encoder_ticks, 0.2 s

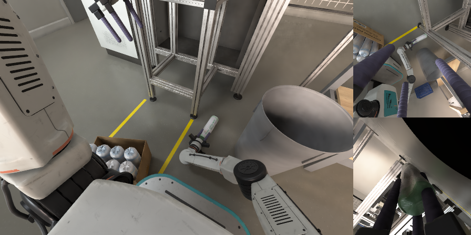R joints 54 -12 48 51 -34 96 16, 649 99 38, 97 -10 -22, -22 2 -97, 42. L joints 165 11 -36 86 56 -101 65, 532 466 656, 15 -40 -90, 95 -19 24, 103. Torso joints 146. Head 29 53. Camera 118 37 895, 52 29 -80, 48 -88 0
2663,1908,2593,2628,1657,3135,2227,42,3930,2172,1641,3031,2681,900,2791,103,146,2374,2654

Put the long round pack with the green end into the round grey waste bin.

2672,1913,2592,2645,1657,3144,2222,40,3930,2172,1641,3031,2681,900,2791,103,146,2374,2654
